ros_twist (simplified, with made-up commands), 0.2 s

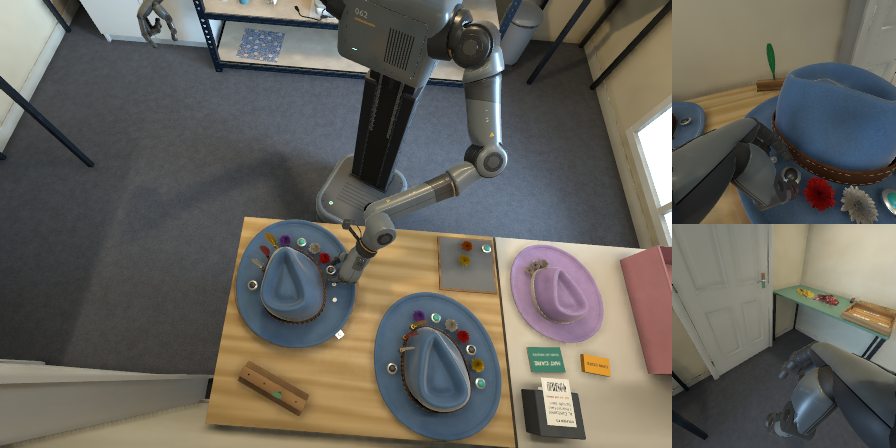R 294 -669 1131, 25 44 -86, 77 -63 -10, 31, tips 17 14 123, 26 79 125, 6 44 75, -13 40 67. L 634 142 897, 7 -50 -87, -95 -29 10, 15, tips 17 -24 124, 25 -68 125, 6 -44 75, -13 -40 67. Base. Camera 912 257 1963, -36 -16 -92, -48 88 4

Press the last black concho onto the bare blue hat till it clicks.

right_twist: {linear: {x: 0.000, y: 0.000, z: 0.000}, angular: {x: 0.00, y: 0.00, z: 0.00}}
right_gripper: {position: 0.031}
right_thumb: {thumb_x: 0.000, thumb_y: 0.000, thumb_z: 0.000}
right_index: {index_x: 0.000, index_y: 0.000, index_z: 0.000}
right_middle: {middle_x: 0.000, middle_y: 0.000, middle_z: 0.000}
right_ring: {ring_x: 0.000, ring_y: 0.000, ring_z: 0.000}
left_twist: {linear: {x: 0.000, y: 0.003, z: -0.005}, angular: {x: 0.01, y: 0.13, z: 0.20}}
left_gripper: {position: 0.003}
left_thumb: {thumb_x: 0.000, thumb_y: -0.024, thumb_z: 0.001}
left_index: {index_x: -0.002, index_y: 0.010, index_z: 0.001}
left_middle: {middle_x: 0.000, middle_y: 0.000, middle_z: 0.000}
left_ring: {ring_x: 0.000, ring_y: 0.000, ring_z: 0.000}
cmd_vel: {linear: {x: 0.000, y: 0.000}, angular: {z: 0.00}}
